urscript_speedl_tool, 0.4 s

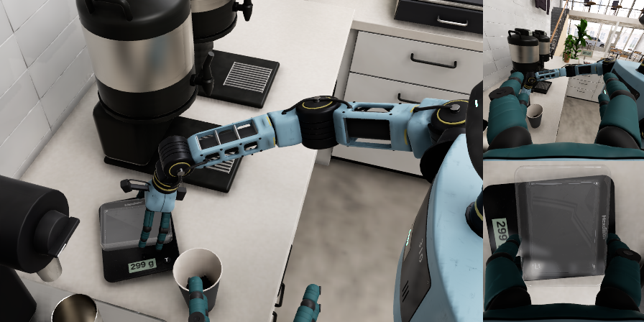R -205 970 671, -37 93 -6, -17 0 98, 112, tips 19 -68 129, 19 68 130, -19 73 127, -19 -73 127. L 20 528 257, 14 7 99, 98 -12 -13, 112, tips 19 66 131, 19 -66 131, -19 -66 131, -19 66 131. Camera 1009, 1 75 66, 100 -1 0

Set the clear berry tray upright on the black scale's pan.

speedl(in_tool([0.000, 0.000, 0.000, 0.00, 0.00, 0.00]), a=5) # right
rq_move(0) # right
set_thumb([0.000, -0.043, -0.024]) # right
set_index([0.000, 0.042, -0.024]) # right
set_middle([0.000, 0.050, -0.029]) # right
set_ring([0.000, -0.052, -0.029]) # right
speedl(in_tool([0.000, 0.000, 0.000, 0.00, 0.00, 0.00]), a=5) # left
rq_move(0) # left
set_thumb([0.000, 0.000, 0.000]) # left
set_index([0.000, 0.000, 0.000]) # left
set_middle([0.000, 0.000, 0.000]) # left
set_ring([0.000, 0.000, 0.000]) # left
